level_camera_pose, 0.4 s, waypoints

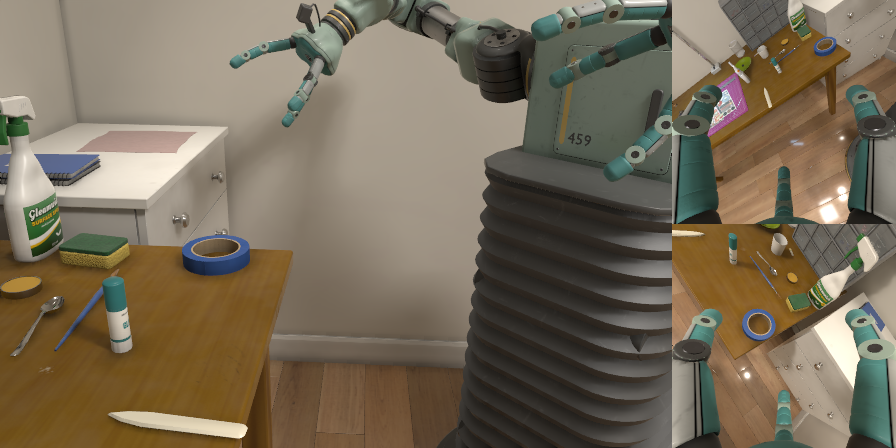R -104 151 989, -66 66 -37, -50 -1 87, 142, tips 0 -82 147, 71 41 147, -71 41 147. L 226 77 547, -81 55 18, 19 -4 98, 142, tips 0 82 147, 71 -41 147, -71 -41 147. Camera 417, 0 36 93, 100 -1 0
R474538497434566463450499587142t500500500i500500500m500500500 L556519387419555518519496598142t500500500i500500500m500500500

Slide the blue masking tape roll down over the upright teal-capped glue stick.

R471541494436566461444495583142
